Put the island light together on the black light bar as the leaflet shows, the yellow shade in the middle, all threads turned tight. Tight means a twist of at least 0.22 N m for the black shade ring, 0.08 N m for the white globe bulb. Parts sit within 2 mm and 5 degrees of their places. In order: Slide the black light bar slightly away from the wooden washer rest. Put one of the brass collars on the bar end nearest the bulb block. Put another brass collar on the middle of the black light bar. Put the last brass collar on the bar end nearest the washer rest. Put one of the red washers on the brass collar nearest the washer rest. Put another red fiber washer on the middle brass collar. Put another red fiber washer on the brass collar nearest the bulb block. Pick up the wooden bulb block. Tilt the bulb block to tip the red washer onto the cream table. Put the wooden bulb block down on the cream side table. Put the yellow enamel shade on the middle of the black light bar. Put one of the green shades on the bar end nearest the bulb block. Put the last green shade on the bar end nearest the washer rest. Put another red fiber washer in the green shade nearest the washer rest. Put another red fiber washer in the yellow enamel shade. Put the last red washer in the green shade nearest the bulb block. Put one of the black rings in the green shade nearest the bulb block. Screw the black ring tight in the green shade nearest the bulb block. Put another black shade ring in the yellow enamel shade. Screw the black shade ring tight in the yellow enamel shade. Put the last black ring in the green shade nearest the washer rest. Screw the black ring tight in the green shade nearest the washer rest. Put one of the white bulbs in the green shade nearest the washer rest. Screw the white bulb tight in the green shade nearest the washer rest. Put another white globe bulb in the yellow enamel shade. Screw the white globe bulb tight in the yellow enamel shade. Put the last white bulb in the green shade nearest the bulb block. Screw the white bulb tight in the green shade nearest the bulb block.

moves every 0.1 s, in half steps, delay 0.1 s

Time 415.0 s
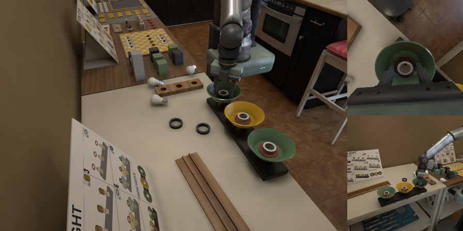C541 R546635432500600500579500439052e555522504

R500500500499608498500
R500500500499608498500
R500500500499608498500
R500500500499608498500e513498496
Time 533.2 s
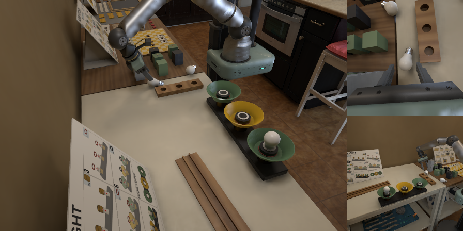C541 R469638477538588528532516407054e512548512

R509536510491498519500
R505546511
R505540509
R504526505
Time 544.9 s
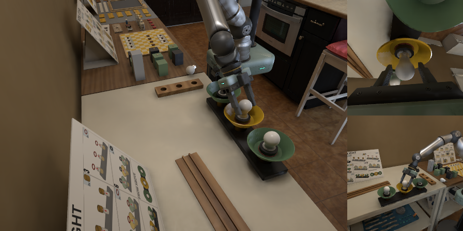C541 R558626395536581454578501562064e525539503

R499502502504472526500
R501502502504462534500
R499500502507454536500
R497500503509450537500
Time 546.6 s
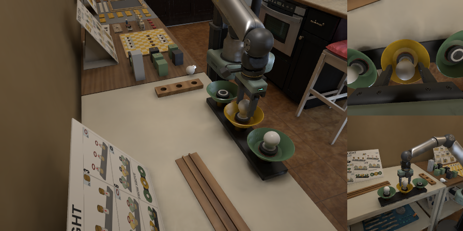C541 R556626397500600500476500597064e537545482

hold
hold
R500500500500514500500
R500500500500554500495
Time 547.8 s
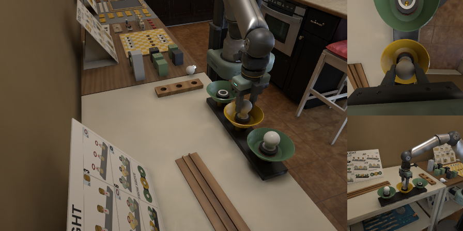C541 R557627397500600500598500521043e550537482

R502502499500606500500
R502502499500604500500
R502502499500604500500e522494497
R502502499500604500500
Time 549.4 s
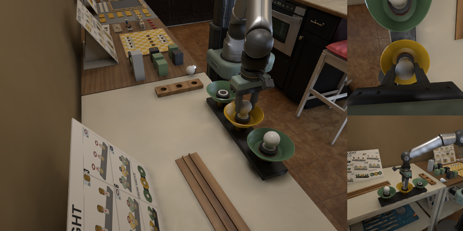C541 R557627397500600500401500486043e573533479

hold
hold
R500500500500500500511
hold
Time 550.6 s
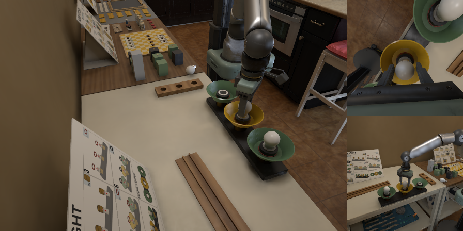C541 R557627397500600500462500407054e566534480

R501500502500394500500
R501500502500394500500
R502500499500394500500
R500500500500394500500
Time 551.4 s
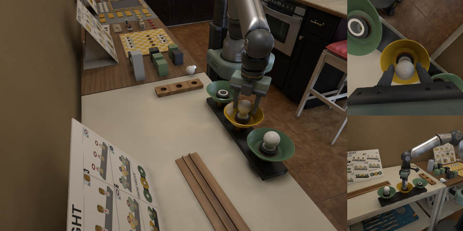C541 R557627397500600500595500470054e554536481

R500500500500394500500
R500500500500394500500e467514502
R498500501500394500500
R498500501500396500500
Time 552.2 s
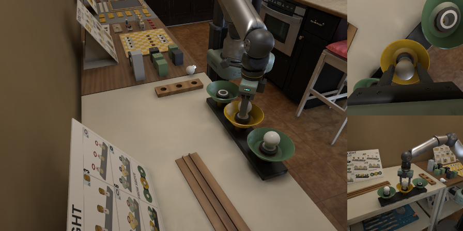C541 R557627397500600500522500597054e540542482

R499500498500396500500
R500502500500428500500
R498502501500470500500
hold
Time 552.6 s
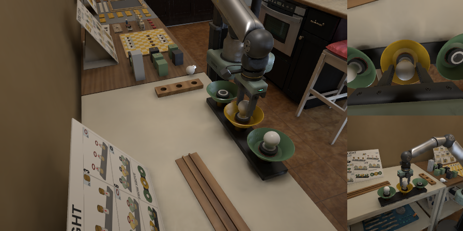C541 R556627397500600500469500595054e536545482

R500500500
R500500500500502500486
hold
R500500500
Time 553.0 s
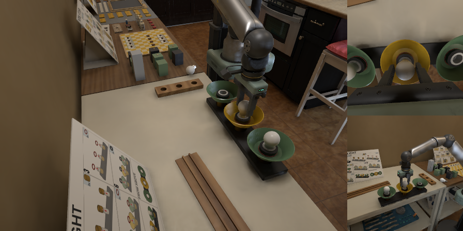C541 R556627397500600500470500595044e536545482

hold
hold
R500500500500532500495
R500500500500578500500e517486501
R501500502500600500500
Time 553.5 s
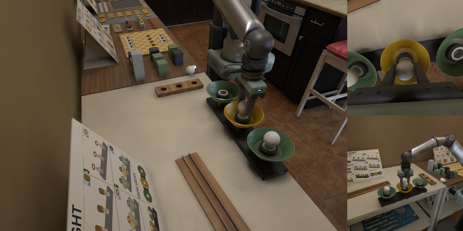C541 R556627397500600500498500600043e538544482

R501500502500604500500
R502500499500606500500
R502500499501608502500e529486499
R502500499501606502500
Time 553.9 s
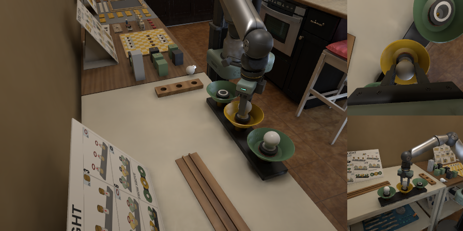C541 R556627397500600500572500569043e545540482

R502500499500606500500
R502500499500606500500
R502500499500606500500
R502500499500606500500e527492498
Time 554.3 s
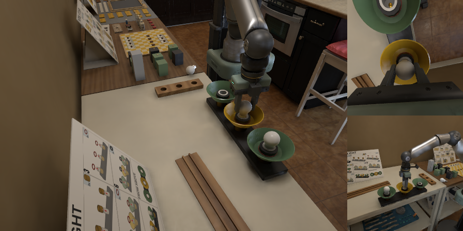C541 R557628397500600500600500494043e552537481

R502500499500606500500
R502500499500606500500
R501500498500604500500
R501500498500606500500e522494495
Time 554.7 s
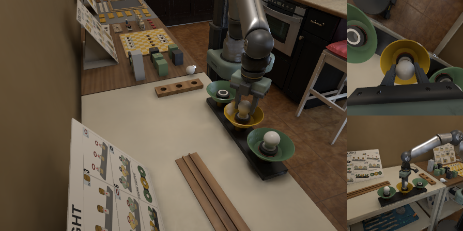C541 R557628397500600500564500423043e559535481

R501500498500606500500
R499500498500606500500
R499500498500606500500
R499500498500606500500
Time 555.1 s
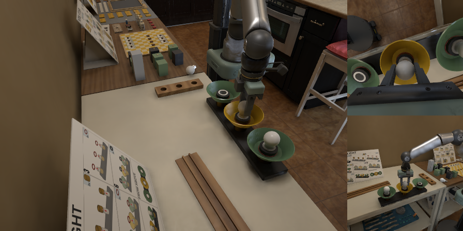C541 R557628397501600500486500401043e564534480

R499500498500606500500
R499500498500606500500e520500498
R499500498500606500500
R500500500500606500500
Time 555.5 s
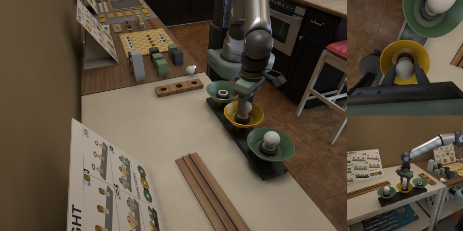C541 R557628397500600499418500443043e570534479

R500500500500606500500
R500500500502574499500
R500500500502528499500
R500500500500506500500
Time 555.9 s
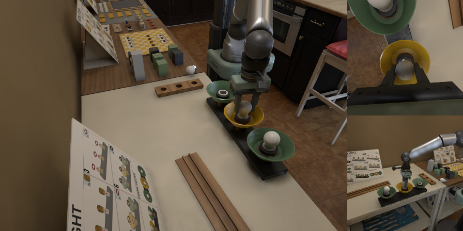C541 R557628397500600500400500493043e574534478

hold
R500500500500500500511
hold
hold
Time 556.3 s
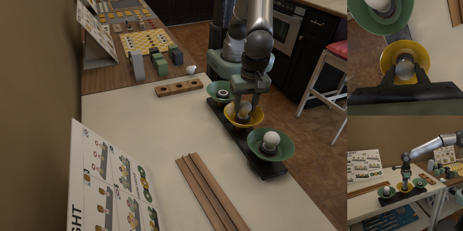C541 R557628397500600500400500494054e574534478

hold
R500500500500498500500
R500500500500466500500
R500500500500424500500e474500504
R500500500500402500500
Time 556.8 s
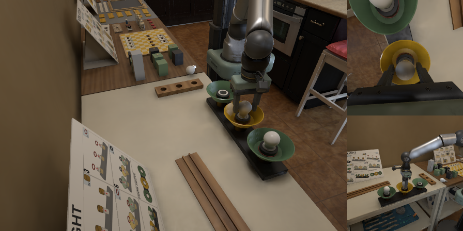C541 R557628397500600500403500475054e572534479

R500500500500396500500
R502500499500394500500
R500500500500394500500
R500500500500394500500
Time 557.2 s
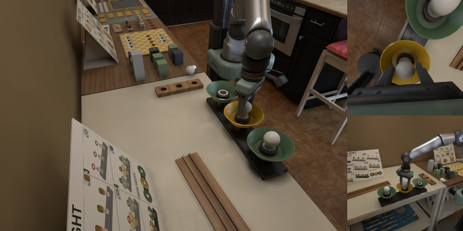C541 R557628397500600500451500413054e566534480

R501500502500396500500e470504503
R500500500500396500500
R498500501500394500500
R500500500500396500500
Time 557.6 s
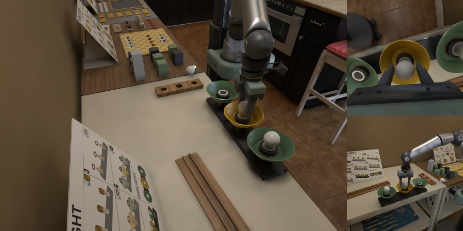C541 R557628397500600500530500405054e560535481

R501500502502396499500
R500500500500394500500e467508502
R500500500500394500500
R499500502500396500500
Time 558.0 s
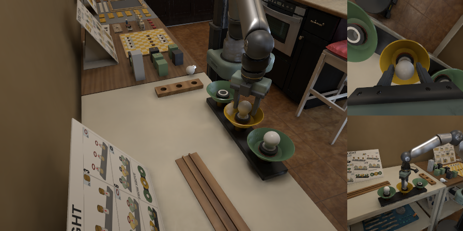C541 R557628397500600500591500457054e554536481

R502502499500396500500
R498502501500396500500e469514501
R498500501500396500500
R498500501500394500500
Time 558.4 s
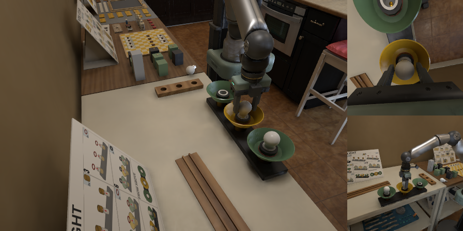C541 R557628397500600500593500536054e548539482

R500500500500394500500e469514501
R500500500500396500500
R500500500500396500500
R501500498498394501500e467520502
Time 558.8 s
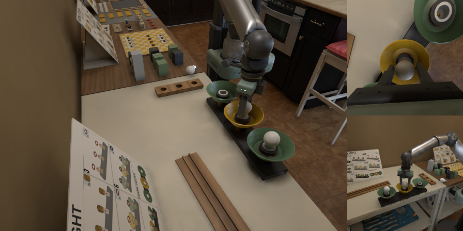C541 R556628397500600500537500593054e541542482

R499500498498396501500
R498500501500428500500
R500500500500472500500
hold
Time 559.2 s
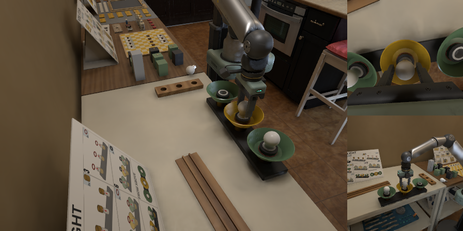C541 R556628397500600500475500597054e536545482

hold
R500500500500500500486
hold
hold
R500500500500500500495
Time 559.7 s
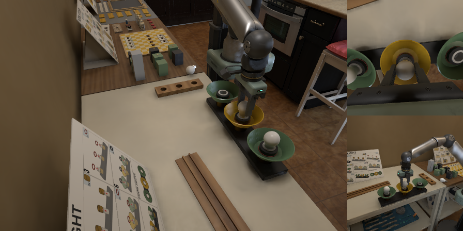C541 R556628397500600500475500597043e536545482

R500500500500514500500
R500500500500554500500
R501500502500590500500
R501500502500604500500e527484500
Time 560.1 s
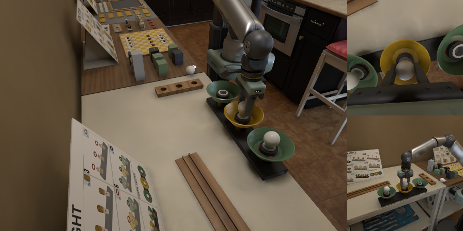C541 R556628397500600500503500600043e540543482

R502500501500606500500
R502500499500604500500
R502500499500604500500
R502500499500606500500e526488496
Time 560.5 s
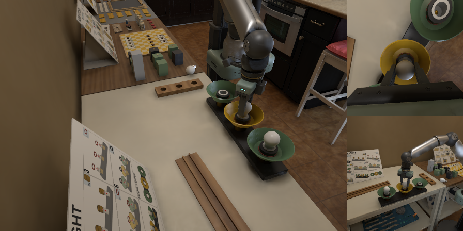C541 R556628397500600500575500566043e547539482

R502500499500606500500
R502500499500604500500
R502502499500604500500
R502500499499604498500
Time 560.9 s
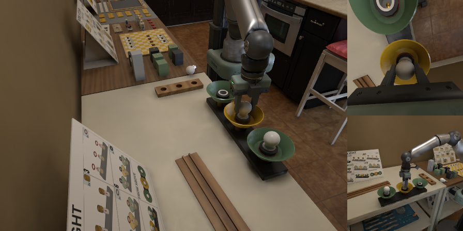C541 R557628397500600500600500491043e553537481

R502500499499606498500
R502500499500606500500e522496495
R501500498500604500500
R501500498499604498500
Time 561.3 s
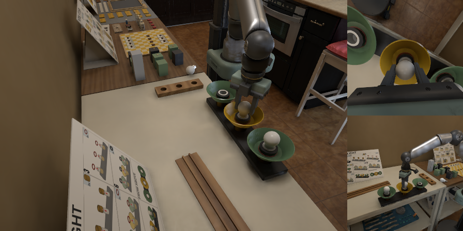C541 R557628397500600500561500421043e559535480

R501502498499606498500
R499502498500606500500
R499500498500604500500
R499500498500604500500e520496498
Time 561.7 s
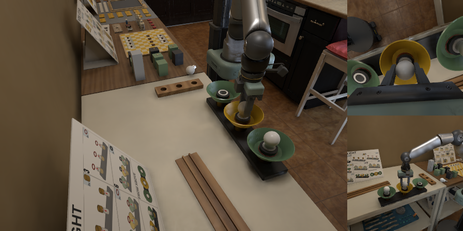C541 R557628397501600500484501401043e565534479

R499500498500604500500
R499502498500604500500
R499502498500606500500
R500502500500606500500
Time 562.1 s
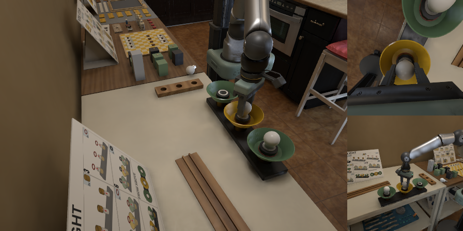C541 R557628397501600500418501443043e571534479

R500500500500592500500e518500497
R500500500500550500500
R500500500500514500500
hold
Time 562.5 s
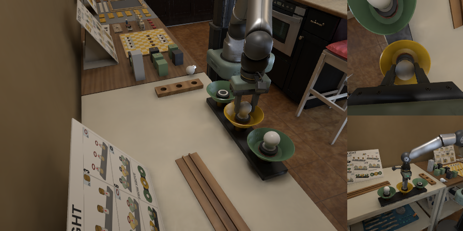C541 R557629397500600499400500493043e573534478

hold
R500500500500500500511
hold
hold
